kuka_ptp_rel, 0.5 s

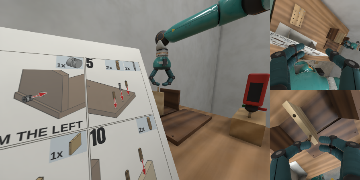R joints 138 95 -118 95 -71 80 -38, 490 -436 167, 0 -1 -100, -52 -85 1, 17, tips 0 -17 129, 12 17 130, -12 17 130. L joints 138 86 -64 115 -51 86 4, 384 132 414, 20 -43 -88, 34 -81 47, 54, tips 0 36 145, 12 -35 147, -12 -35 147. Torso joints 405. Base. Camera 175 -52 213, 82 -56 -14, -57 -83 0

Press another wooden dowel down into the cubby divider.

R: PTP_REL {A1 -2.18, A2 0.17, A3 -0.33, A4 0.15, A5 -0.53, A6 -2.36, A7 -0.60}
R: GRIP(16.8)
L: PTP_REL {A1 0.04, A2 -0.19, A3 -0.04, A4 -0.10, A5 -0.07, A6 0.01, A7 0.08}
L: GRIP(54.1)
